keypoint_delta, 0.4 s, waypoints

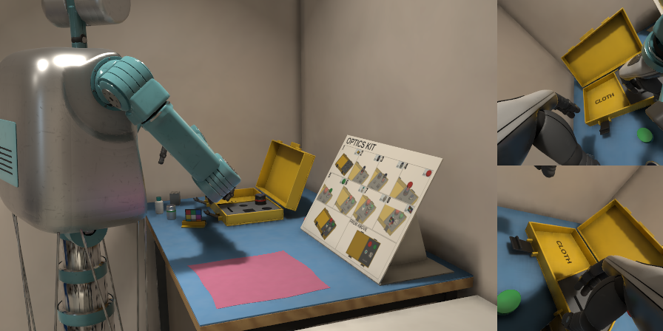R -106 410 1588, -1 100 0, 72 0 69, 40, tips 15 19 124, 21 74 125, 4 75 125. L -239 297 1674, 0 100 0, -77 0 -64, 96, tips 15 12 123, 21 -106 124, 4 -106 125. Base. Camera 480, -1 19 98, 100 3 0

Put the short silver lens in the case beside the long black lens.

R497498499497501498503501504t500501500i500500499m500500500 L496499499502500500502499500 B431506602
